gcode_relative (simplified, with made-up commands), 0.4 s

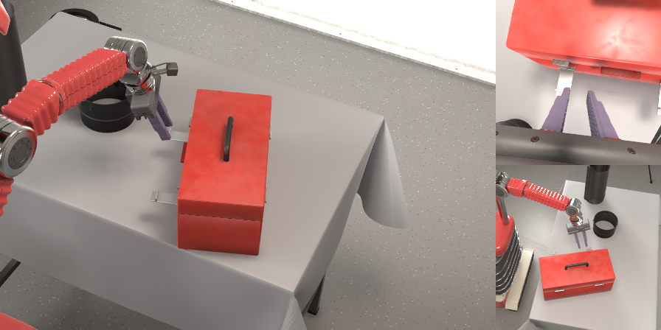R 148 724 1041, 23 27 -94, 36 -91 -18, 32. Camera 883 -652 2416, -25 68 -69, 91 40 7

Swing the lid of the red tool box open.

G91 G1 X37.4 Y-43.5 Z12.9 A-1.0 B-18.0 C-2.6 S85.2
